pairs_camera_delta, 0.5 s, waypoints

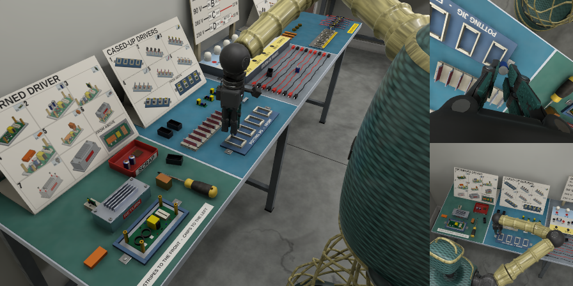R 52 -58 1086, -2 78 63, -30 59 -75, 19. Base. Camera 726, 3 -78 -62

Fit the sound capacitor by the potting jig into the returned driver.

position x=-104 y=+102 z=-135 rotation rx=+0.4 ry=-27.3 rz=-21.6 grip=-6 | base forward=+0 left=+0 turn_left=+0.0
